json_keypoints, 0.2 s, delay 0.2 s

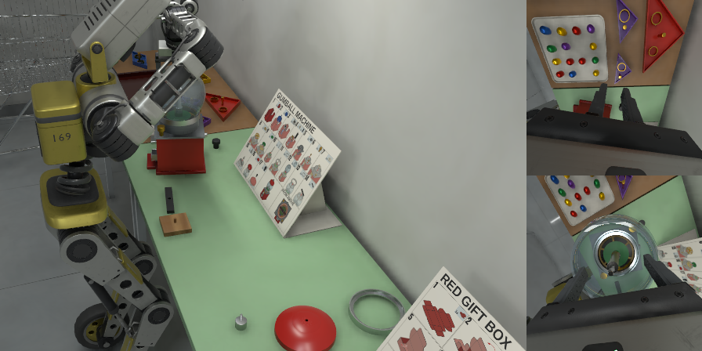R 303 170 314, 6 24 -97, 97 -24 0, 100. L 421 446 241, 0 0 -100, 97 -26 0, 26. Base. Camera -103 -1436 1024, 34 77 -54, 93 -38 5
{"right": {"points": [296.2, 141.2, 430.6, 244.9, 183.9, 314.3, 361.3, 155.6, 314.2]}, "left": {"points": [420.8, 445.8, 361.3, 442.9, 440.2, 241.3, 398.3, 452.0, 241.4]}, "base": [0.0, 0.0, 0.000]}

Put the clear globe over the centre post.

{"right": {"points": [296.1, 141.0, 428.5, 249.7, 182.8, 312.3, 356.4, 156.7, 312.2]}, "left": {"points": [420.9, 445.6, 361.3, 443.0, 440.0, 241.3, 398.4, 451.8, 241.4]}, "base": [0.1, 0.0, 0.000]}
